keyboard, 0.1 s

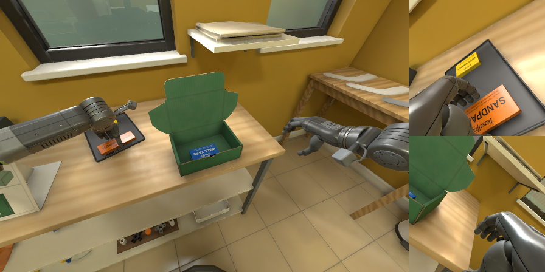R 293 355 343, -14 93 35, -35 -37 86, 66, tips 15 6 124, 21 87 125, 4 88 125, -13 88 122, -28 90 109. L -365 448 444, 0 100 0, 69 0 -73, 64, tips 15 -7 124, 21 -86 126, 4 -86 125, -13 -87 121, -28 -89 109. Base. Head 0 35. Camera 1276, 0 69 72, 100 0 0

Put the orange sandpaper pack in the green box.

L> a1 f2 w1
